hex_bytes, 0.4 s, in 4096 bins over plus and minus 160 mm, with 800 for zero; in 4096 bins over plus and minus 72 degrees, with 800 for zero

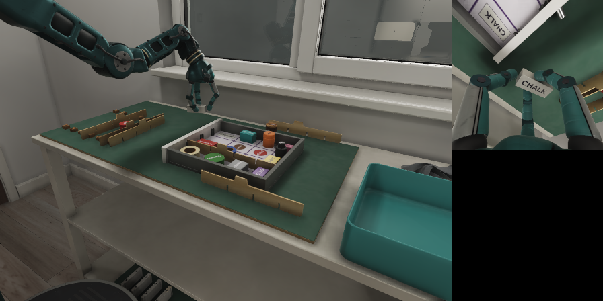R -88 302 997, 0 100 1, -98 -1 19, 35, tips 0 -30 153, 20 12 154, -21 12 154. Base. Camera 407, 0 43 90, 100 -1 0

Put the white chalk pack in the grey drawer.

AB042881B7F97F69ACDD5800800800800800800800800800800800800
